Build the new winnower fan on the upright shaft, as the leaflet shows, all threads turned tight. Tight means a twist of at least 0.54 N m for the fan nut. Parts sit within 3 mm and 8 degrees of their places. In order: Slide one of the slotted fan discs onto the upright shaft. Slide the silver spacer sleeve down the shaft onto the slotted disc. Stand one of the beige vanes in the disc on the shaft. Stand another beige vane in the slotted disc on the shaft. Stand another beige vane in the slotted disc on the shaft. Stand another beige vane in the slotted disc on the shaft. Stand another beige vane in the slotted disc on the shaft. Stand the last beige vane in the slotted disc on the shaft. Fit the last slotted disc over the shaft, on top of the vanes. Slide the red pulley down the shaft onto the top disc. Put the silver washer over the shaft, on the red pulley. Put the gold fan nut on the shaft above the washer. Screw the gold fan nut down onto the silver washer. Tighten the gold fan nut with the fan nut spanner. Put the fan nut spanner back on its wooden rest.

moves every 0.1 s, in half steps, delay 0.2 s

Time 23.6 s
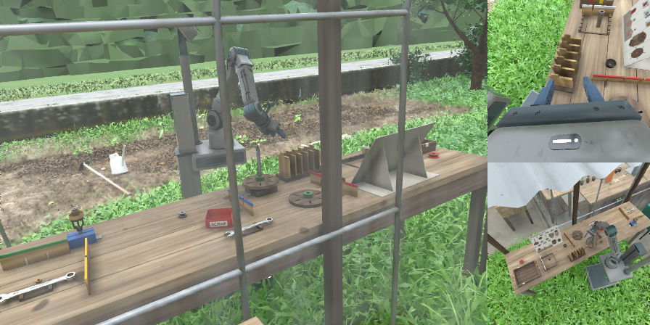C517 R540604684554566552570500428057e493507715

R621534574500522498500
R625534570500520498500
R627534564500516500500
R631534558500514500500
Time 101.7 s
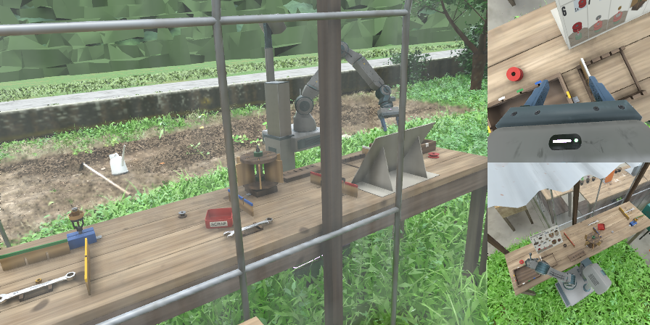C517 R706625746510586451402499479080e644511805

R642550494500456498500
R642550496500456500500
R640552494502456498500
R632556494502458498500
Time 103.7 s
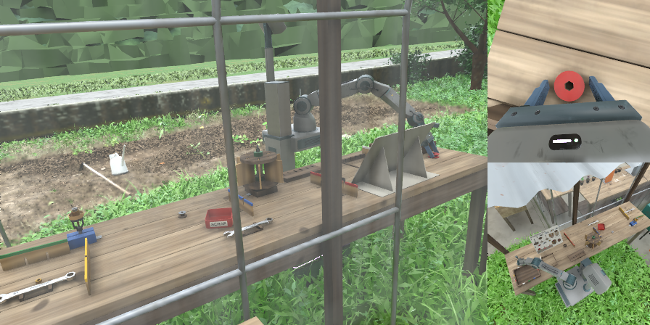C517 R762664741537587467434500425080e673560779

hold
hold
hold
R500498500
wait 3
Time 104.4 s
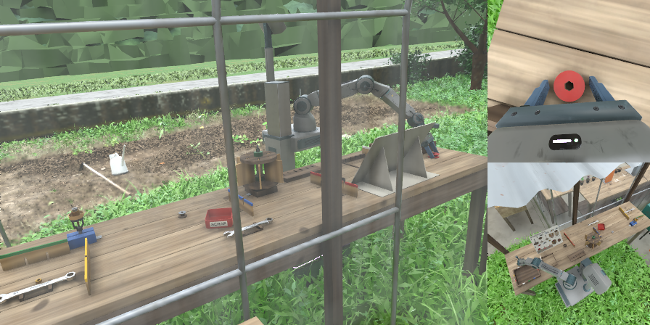C517 R762665741538587467434500425080e673561779

R500500500500500500460
R500500500500500500460
R500500500500500500460
R500500500500500500490
R500500500500500500490
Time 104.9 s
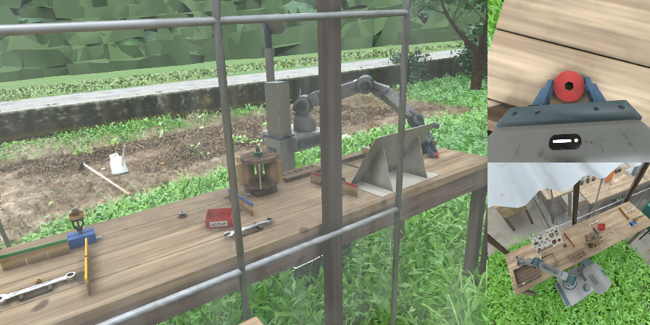C517 R762665741538587467434500425057e673561779

R500500500500500500490
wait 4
R494466502
R488430506
R474390512
R460378517
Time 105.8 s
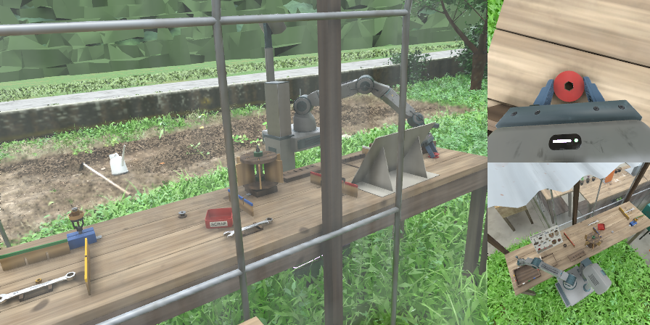C517 R762664741537587467434500425057e673559779

R460384515
R466408513
R480450508
R492480504
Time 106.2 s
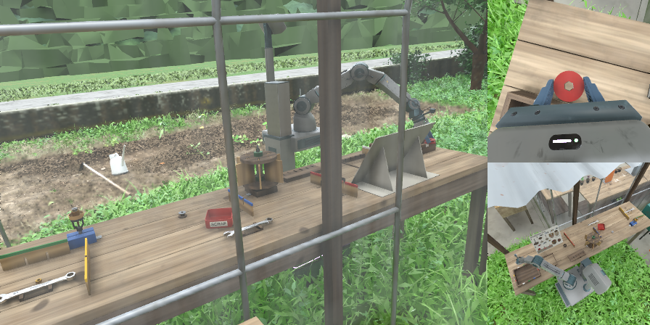C517 R755641743538586467434500425057e664540781

hold
hold
R500500502 B499500499
B496500499
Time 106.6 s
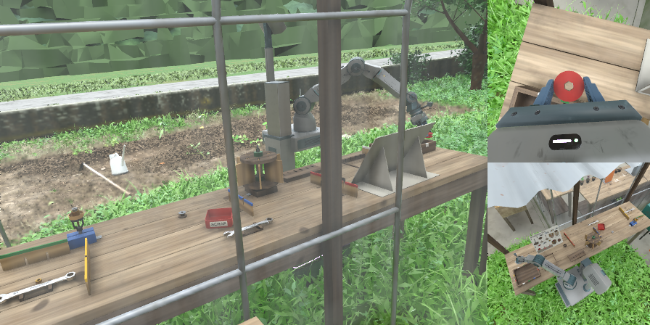C517 R753635744537587467434500425057e661534781

B491500499
B486500500
B481500500
R500498500 B476500500
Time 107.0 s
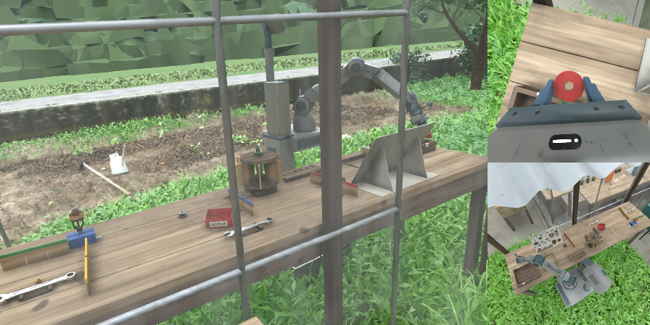C517 R752635744537587467434500425057e660534781

B471500500
B467500500
B463500500
B458500499
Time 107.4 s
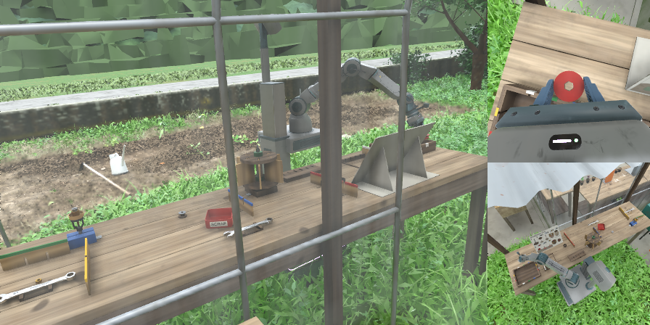C517 R744635739537587467434500425057e652534776

B454500499
B450500499
B446500499
B442500499
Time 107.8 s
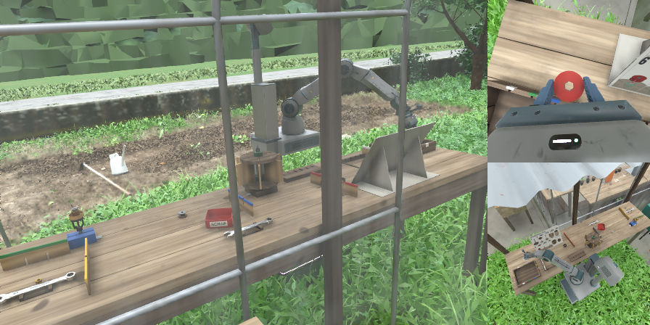C517 R732635731537587467434500425057e638534767

B439500499
B436500499
B433500499
B430500499
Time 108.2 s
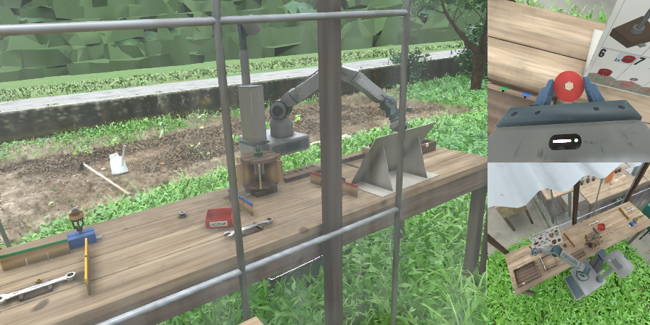C517 R711635718537587467434500425057e619534755

B427500499
B425500499
B423500499
B422500499
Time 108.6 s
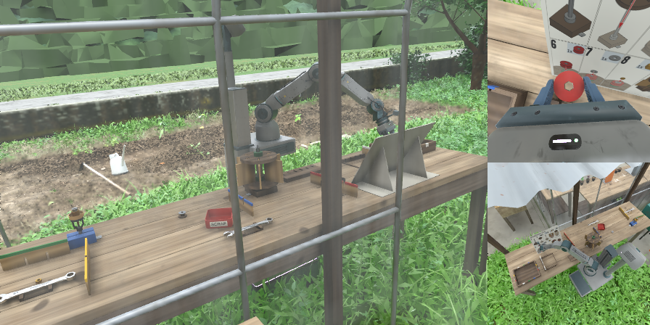C517 R687635703537587467433500425057e595534740

B420500499
B419500499
B418500499
B418500499
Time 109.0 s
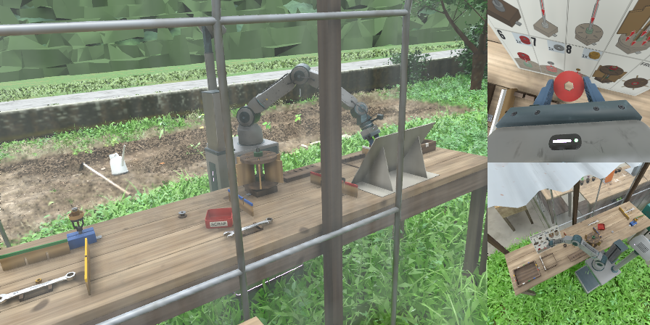C517 R661635686537587467433500426057e569534724

B417500499
B417500499
B418500498
B419500498
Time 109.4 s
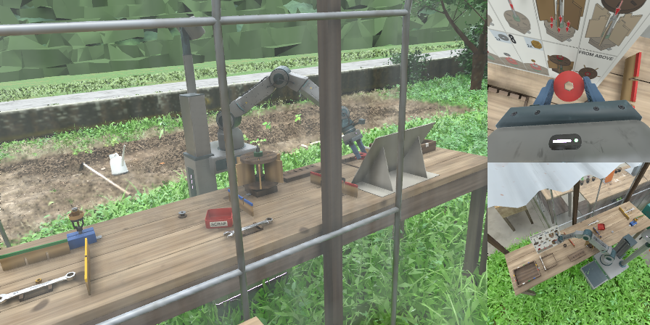C517 R632635669537587467433500426057e541534707

B420500498
B421500499
B422500499
B424500499
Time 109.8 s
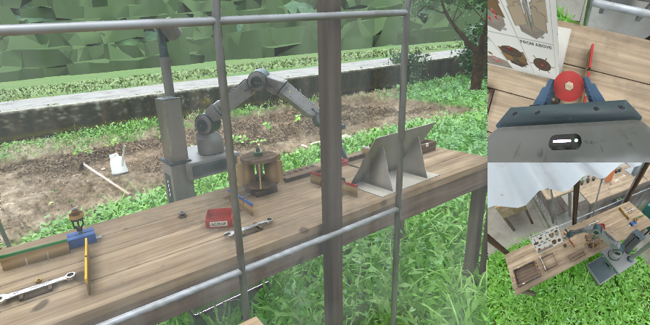C517 R604635651537587466433500426057e513534689

B427500499
B429500499
B432500499
B434500499
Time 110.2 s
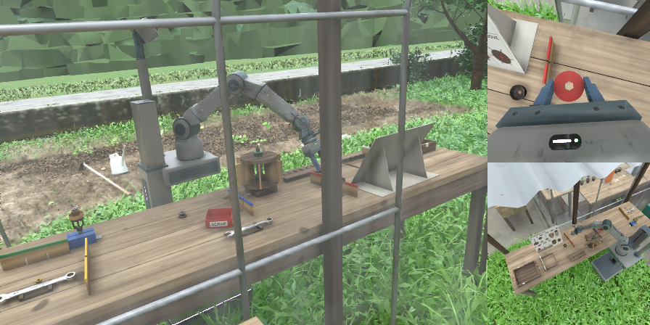C517 R578635635537587466433500426057e487534674

B438500499
B441500499
B445500499
B448500499
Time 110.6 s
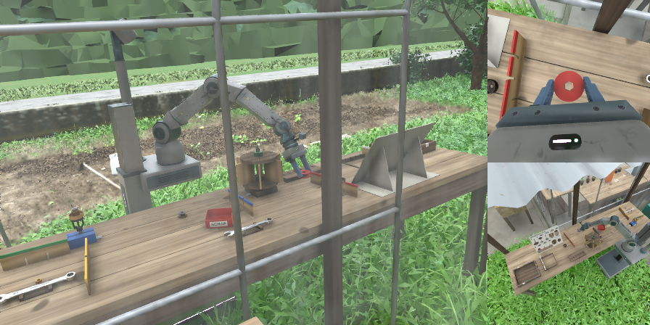C517 R555635621537587466432500426057e464534660

B452500500
B456500500
B461500500
B465500499
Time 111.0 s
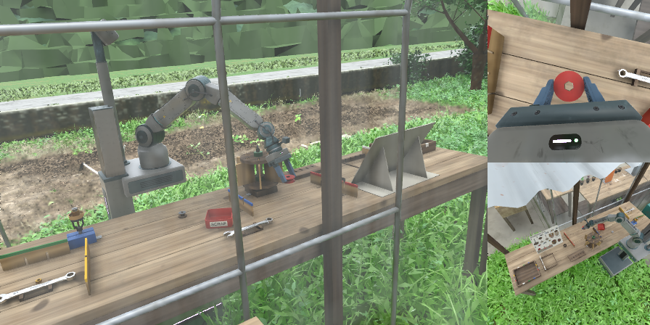C517 R539635611537587466432500426057e446534649

B470500499
B474500500
B480500500
B484500500
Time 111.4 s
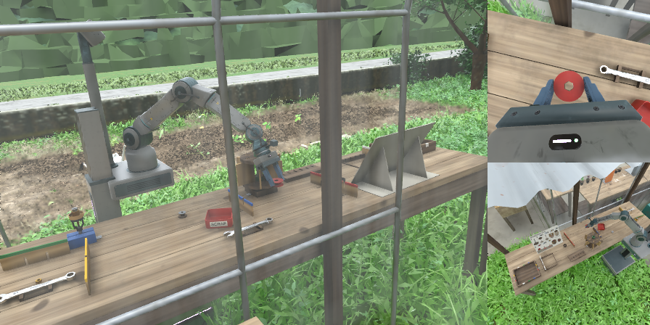C517 R524635602537587466432500427057e433534641

B489500500
hold
hold
hold
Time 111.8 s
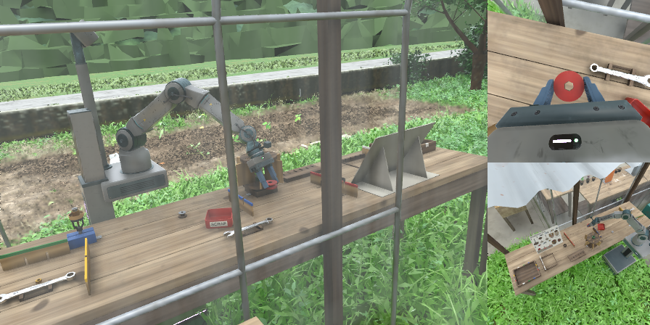C517 R518635598537587466432500427057e427534638

hold
hold
R498468504500504500500
R496436514500508500500
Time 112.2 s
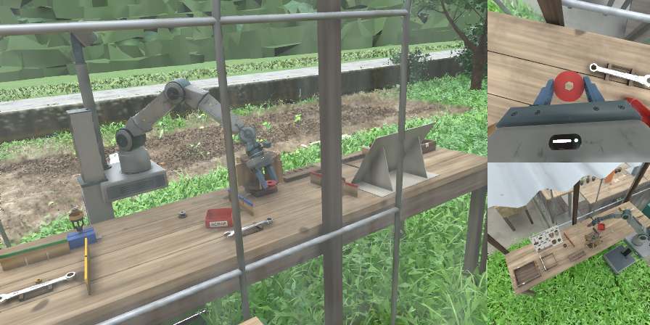C517 R518635598537587466432500427057e427534638

R485406544500512500500
R475408576500514500500
R468424607500516500500
R462446623500516500500
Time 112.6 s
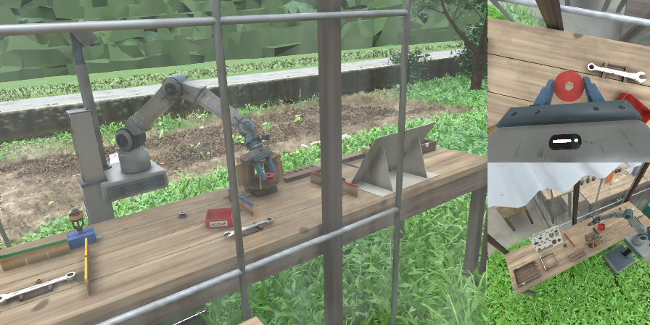C517 R517625601535587465429500430057e424528641

R460458631500516502500
R458462631500516502500
R458462631500516500500
R458462631500514500500
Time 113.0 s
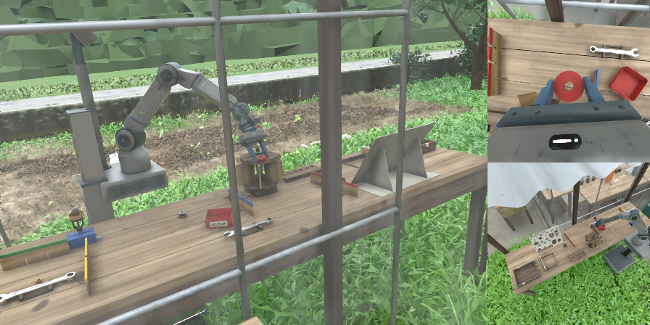C517 R510612624531587461422501438057e417516657

R458462631498514500500
R460464627500514502500
R466468611500512502500
R475474586500510500500
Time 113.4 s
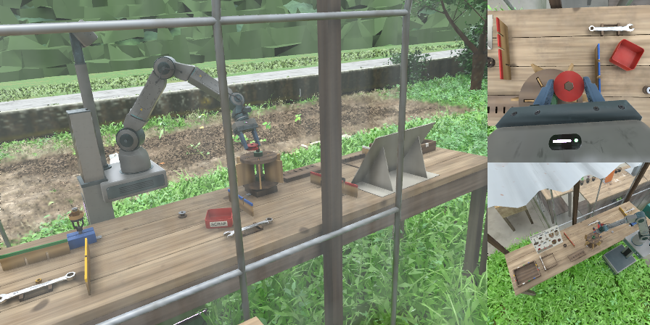C517 R501604650528586458416501446057e410509671

R485486548500506500500
hold
hold
hold
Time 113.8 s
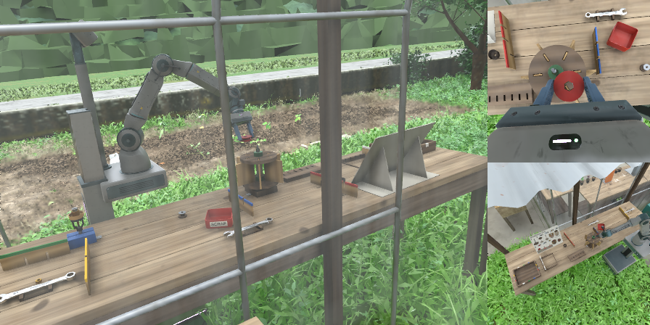C517 R495600667525586456412500452057e406507678

hold
R530500489
R560504475500500498500
R573516469502500498500
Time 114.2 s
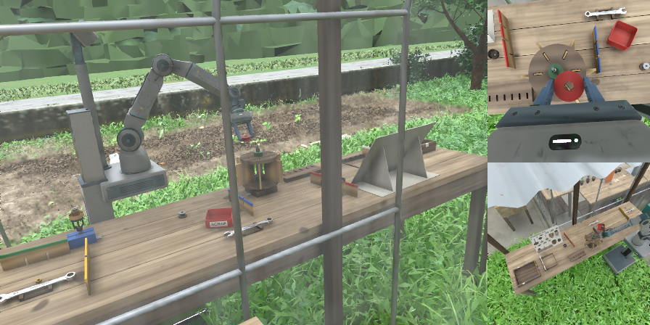C517 R495600668524587456412500452057e406507678

R560528475
R532530487
R512532496
R500528500
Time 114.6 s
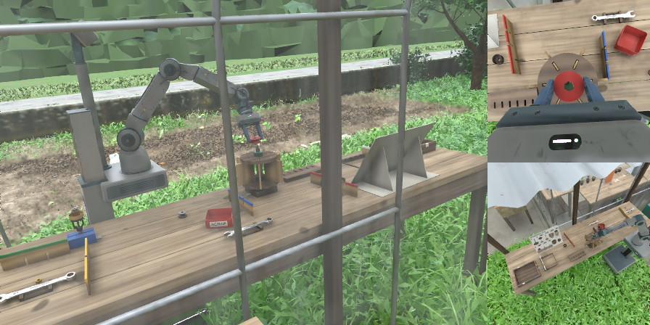C517 R507602663524587457412501452057e415513676

R498526500
R500524500
R500526500
R500524502
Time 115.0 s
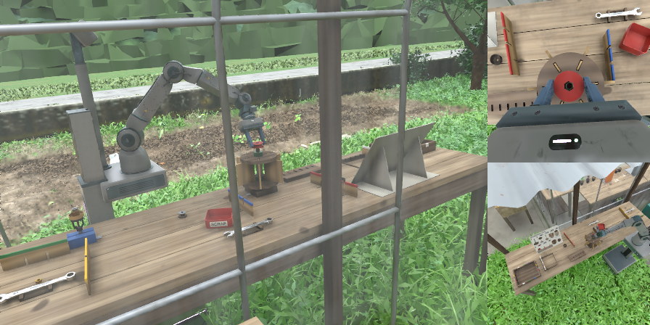C517 R509608663525587457412501452057e418516677

R498524500
hold
R500506500
hold
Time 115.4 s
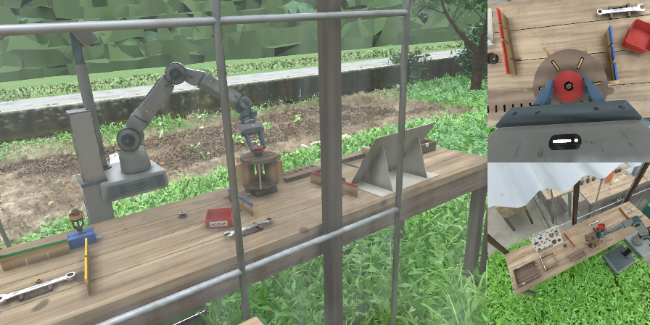C517 R509613663525587457412501452057e420517677

hold
R500504500500500500517
hold
hold
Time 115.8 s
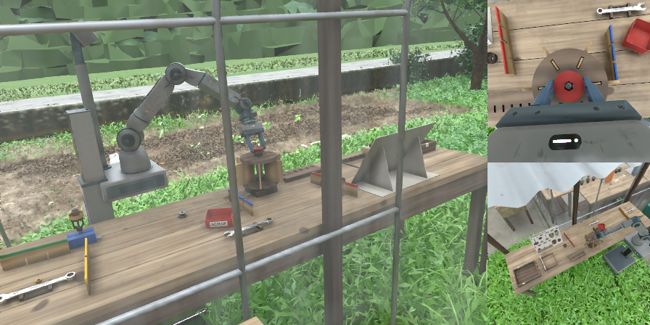C517 R509614663525587457412501452057e420518678

hold
R496484506
R492462518
R488430528502498500500
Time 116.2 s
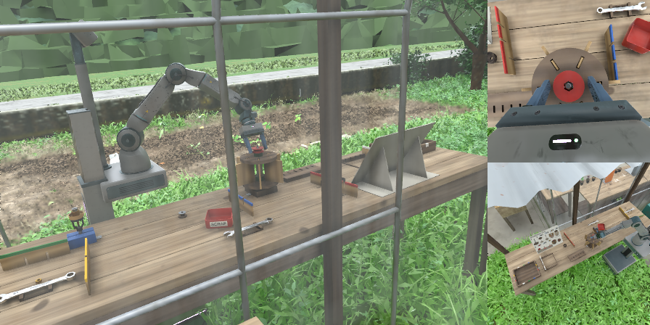C517 R509614663525587457412501452074e420518678

R486402526506496502500
R472410506510494506500
R444452473514492508500
R419506449516492510500
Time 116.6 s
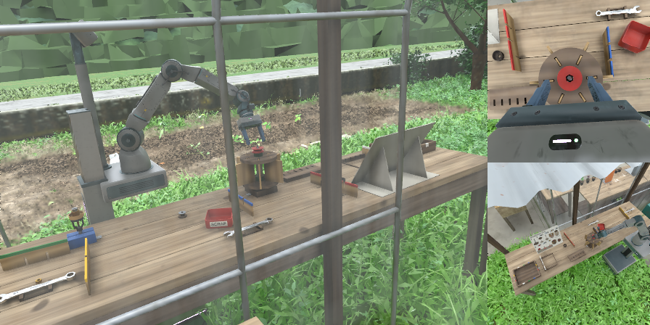C517 R506602667525587459413502451074e414513677

R407544438516492510500
R403566436514492510500
R401574438514492510500
R401574436514492510500
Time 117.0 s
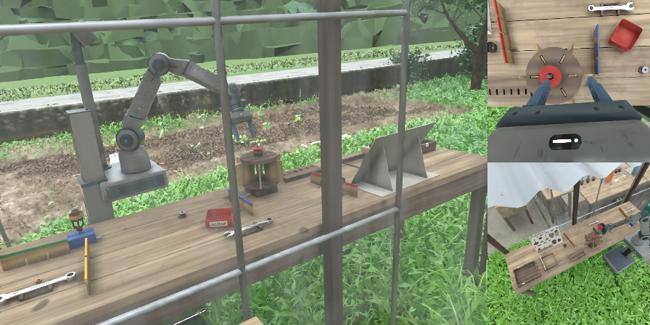C517 R493600659522592469416501446074e403505670

R401572436514492510500
R401574436512492510500
R401572436512492510500
R401572436512492510500
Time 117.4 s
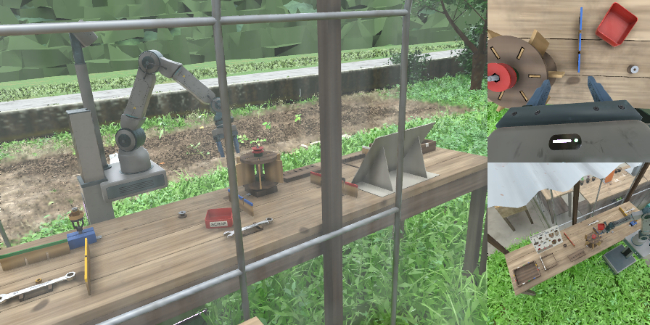C517 R473614647517596478419501441074e396502663

R401572436514492510500
R401574436512492510500
R401572436512494510500
R401572436512492512500
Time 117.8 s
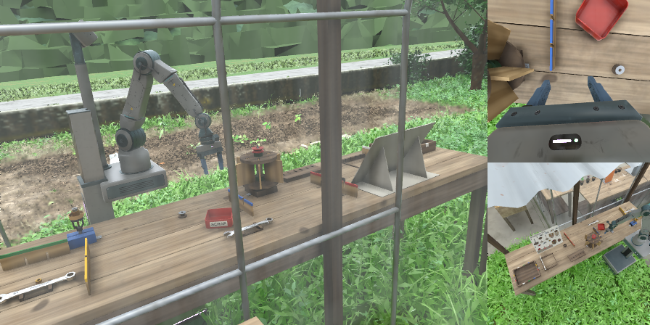C517 R454629634511599487423501437074e394502653

R401572436512492512500
R409566442510492510500
R427552453508494508500
R451534469506496506500
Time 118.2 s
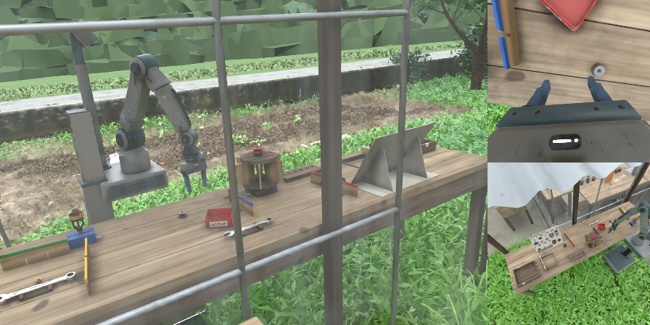C517 R434644621504600496426500433074e394507637

R476516486
hold
hold
hold
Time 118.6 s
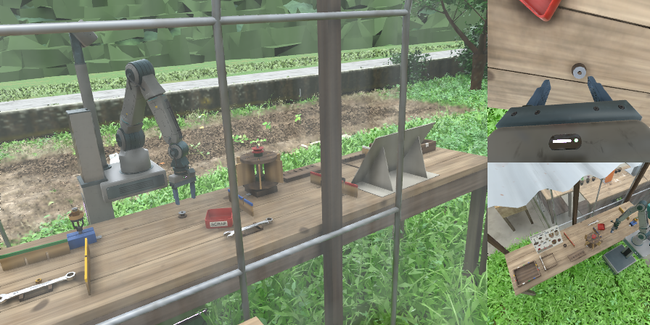C517 R423652613500600500428500431074e392512626

R488516488500500500476
R478532478
R474546474
R482548480
